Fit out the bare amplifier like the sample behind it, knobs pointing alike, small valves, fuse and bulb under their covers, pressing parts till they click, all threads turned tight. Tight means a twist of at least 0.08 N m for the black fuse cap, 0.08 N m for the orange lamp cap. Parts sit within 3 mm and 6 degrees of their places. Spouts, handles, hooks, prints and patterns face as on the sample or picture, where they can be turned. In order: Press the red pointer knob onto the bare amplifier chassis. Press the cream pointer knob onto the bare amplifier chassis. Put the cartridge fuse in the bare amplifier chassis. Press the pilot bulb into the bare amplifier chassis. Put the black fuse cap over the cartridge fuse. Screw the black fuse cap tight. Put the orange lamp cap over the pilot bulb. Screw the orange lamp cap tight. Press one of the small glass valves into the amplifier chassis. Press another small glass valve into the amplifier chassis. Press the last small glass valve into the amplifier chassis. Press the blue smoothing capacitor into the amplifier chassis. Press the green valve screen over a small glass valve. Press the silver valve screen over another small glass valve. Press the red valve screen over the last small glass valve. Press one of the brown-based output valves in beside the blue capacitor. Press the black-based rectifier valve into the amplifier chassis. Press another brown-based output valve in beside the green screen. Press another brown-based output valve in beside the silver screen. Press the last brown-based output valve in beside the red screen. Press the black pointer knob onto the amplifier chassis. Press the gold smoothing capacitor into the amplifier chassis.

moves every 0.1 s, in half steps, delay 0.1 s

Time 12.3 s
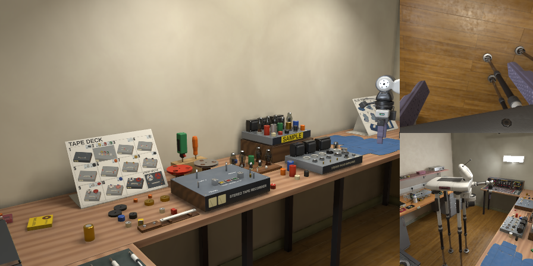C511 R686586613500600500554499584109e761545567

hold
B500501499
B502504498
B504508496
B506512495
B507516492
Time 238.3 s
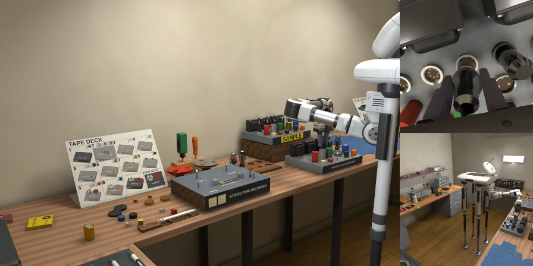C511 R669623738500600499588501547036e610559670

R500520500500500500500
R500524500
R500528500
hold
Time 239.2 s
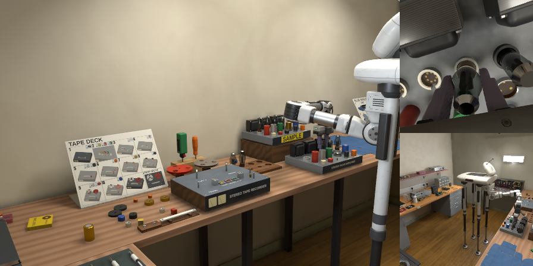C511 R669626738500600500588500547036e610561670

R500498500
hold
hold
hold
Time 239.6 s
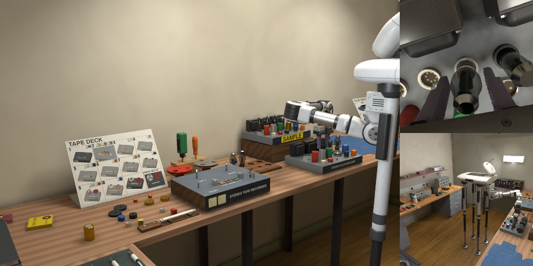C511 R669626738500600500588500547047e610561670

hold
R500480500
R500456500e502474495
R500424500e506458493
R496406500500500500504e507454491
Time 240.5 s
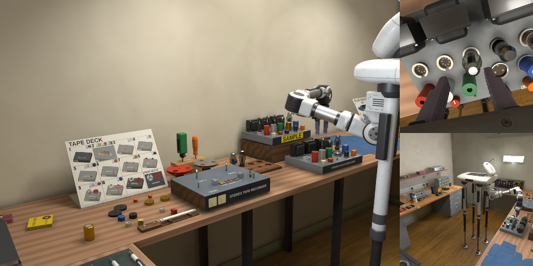C511 R664603738500600500588500547051e611550665

R383474490e471502445
R381490489e472510447
R378502488498498501500e475510450
R378510488498496501500e477516455
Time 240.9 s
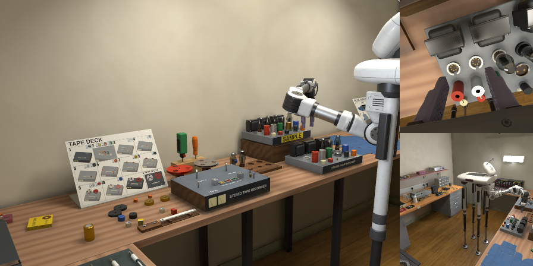C511 R643595736500600500587500549051e605549655

R379518489e479520461
R381522491500498500500e482522466
R382526488e484520467
R382526488501498502500e487520473
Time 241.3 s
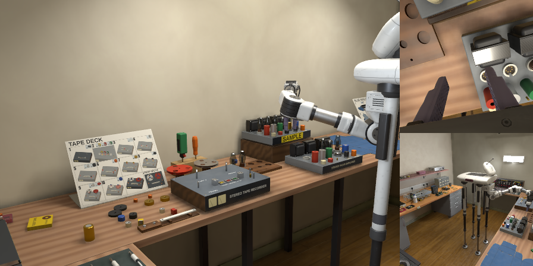C511 R619598734501600499586500550051e601552647

R383530490501496502500e489522479
R383532490e491522489
R383536490500498500500e493524494
R385538489500498500500e496522500
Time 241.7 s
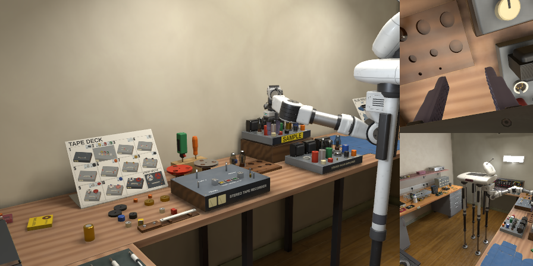C511 R595604732500600500585500552051e599557643

R385540489
R388542490501496502500
R392542490
R402540493
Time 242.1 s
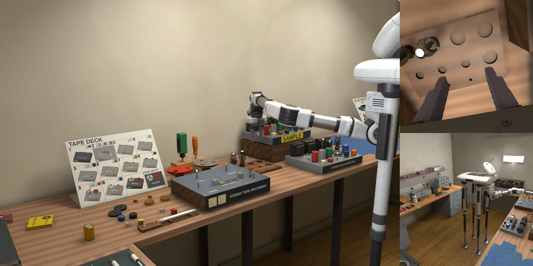C511 R572612729501600499585500553051e598562644

R422534493
R446528496
R471516499500498500500e505504513
Re504492509
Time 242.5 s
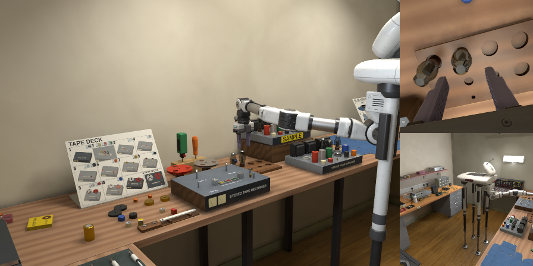C511 R556619728501600499584500554051e599567649

hold
hold
hold
R501522502
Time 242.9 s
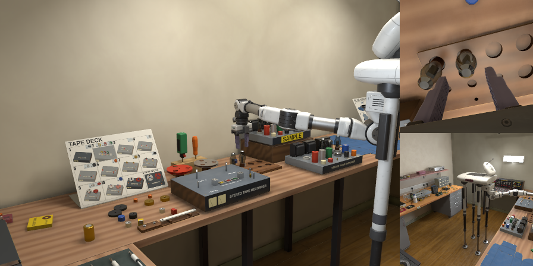C511 R555620728501600499584500555051e599566650

R503546501
R502570499
R500576500
R498566501
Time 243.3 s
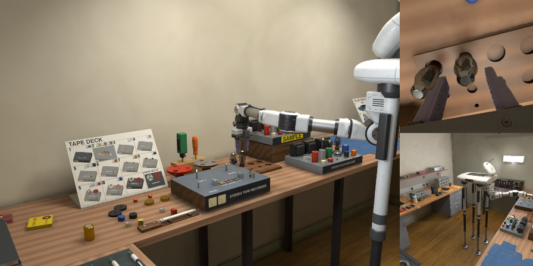C511 R555628728501600499584500555051e599570649

R500550500
R500526500501500502500
hold
hold
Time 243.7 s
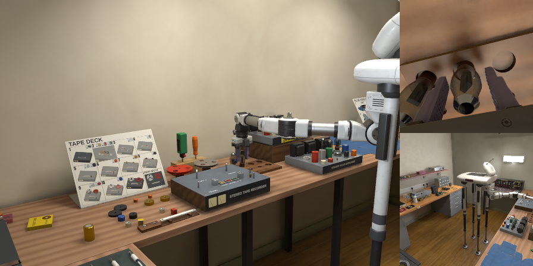C511 R555638728501600499584500554051e598576649

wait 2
R500500500500500500460
R500500500500500500460
R500500500500500500460
R500500500500500500460
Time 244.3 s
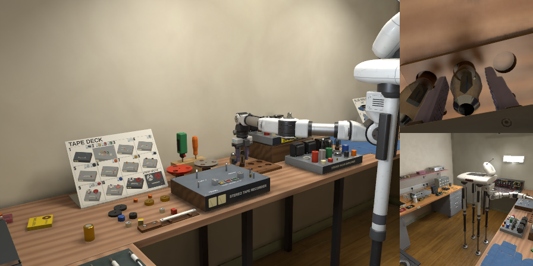C511 R555638728500600500584500555045e598576649

R500500500500500500490
R500500500500500500490
R500500500500500500490
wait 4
R500480500
R504458500500502500500
R529434501500508500500e497462486
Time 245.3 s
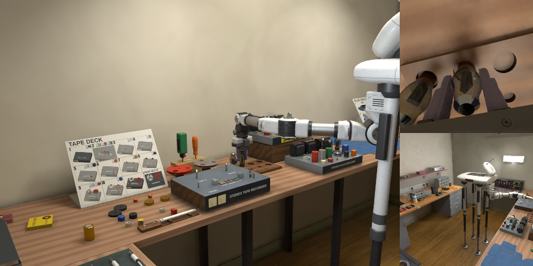C511 R555637728500600500584500555035e598576649

R556428500500514500500e493456477
R581426501500518500500e494456464
R593430500499518498500e496462465
R602434501499520498500e497464473
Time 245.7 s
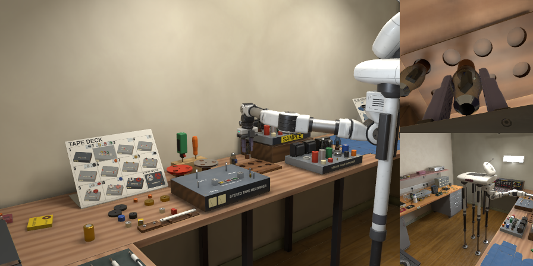C511 R565624728500600500588501548035e597568644

R605438502499520498500e501466480
R609444502499520498500e503468486
R611448502499520498500e503474492
R613452501500520500500e504474500
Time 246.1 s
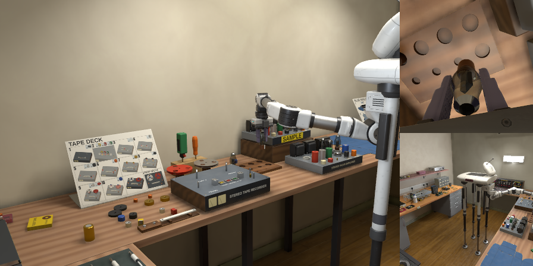C511 R585611729500600500593500536035e597561640

R614456503500520500500e506474504
R616460502499520498500e508474510
R616464502499520498500e509478518
R618472503499518498500e511484526
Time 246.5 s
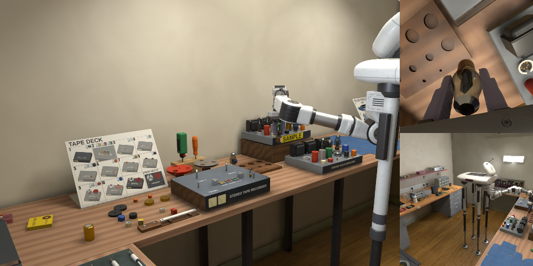C511 R607602729500600500597500522035e598556640

R621482504499520498500e512486530
R620494502500520500500e512490534
R620508502500520500500e513494538
R614528503500518500500
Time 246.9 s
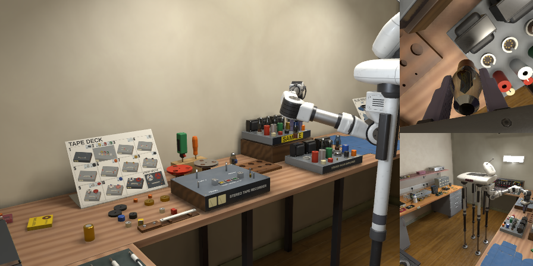C511 R631598729500600500600500509035e601553645

R603552503499520498500
R578574500499520498500
R552588500501518497500e500542526
R528580499502514499500e497538514
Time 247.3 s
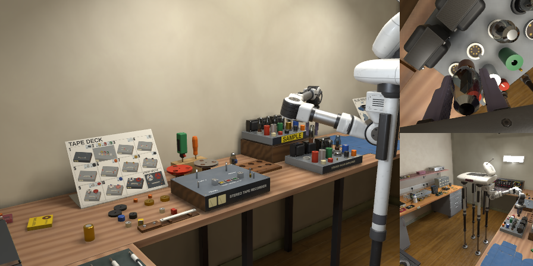C511 R651607729500600499600500495035e603556654

R512562502500510500500e496528506
R503534501e500514504
R500512500
hold
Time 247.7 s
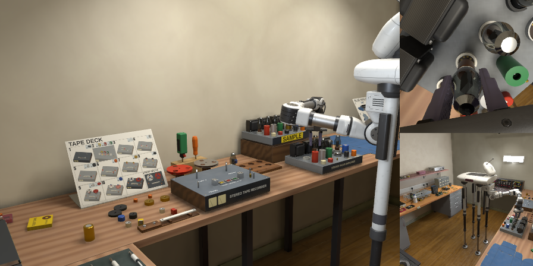C511 R655620729500600500599500488035e602562656

hold
hold
R498508501
R498518501
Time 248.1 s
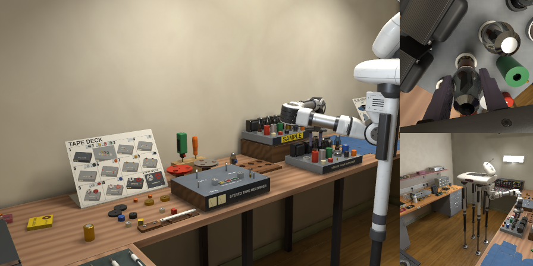C511 R655620729500600500599500488035e602562656

R498522501
R500520500
R500518500
R499520498500500500500
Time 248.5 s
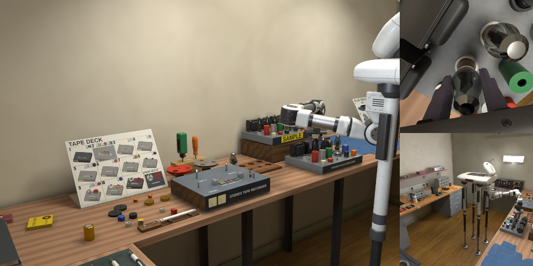C511 R655624729500600500599500488035e602564656

R500524500
R500526500
R500526500
hold
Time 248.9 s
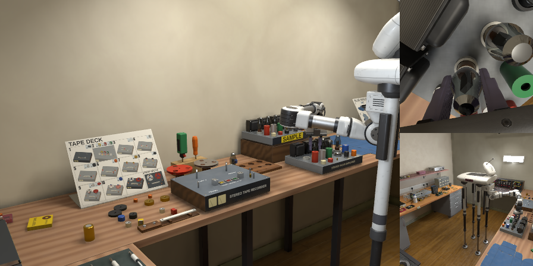C511 R655626729501600500599500488035e602566656

hold
R499508498
R499500498500500500511
R499498498
hold
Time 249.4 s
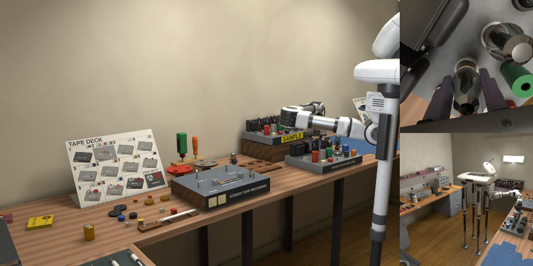C511 R655626729501600500599499488035e602566656

R500498500
hold
hold
R500500500
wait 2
R500482500
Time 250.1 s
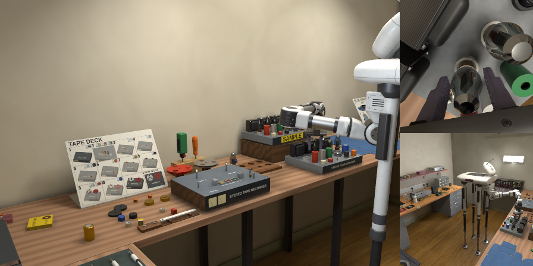C511 R655626729501600500599500488046e602566656

R500460500e504474500
R500432500e506460498
R497414499e507454497
R484402498500506500500e507454491
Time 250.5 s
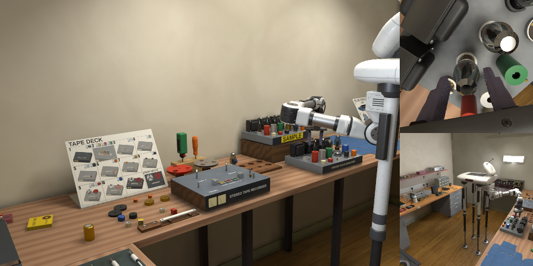C511 R655617729500600500599500488046e602561656

R466400497498512501504e503458481
R439416493498516501500e496472469
R416436491499516498500e490484459
R398462488500514500500
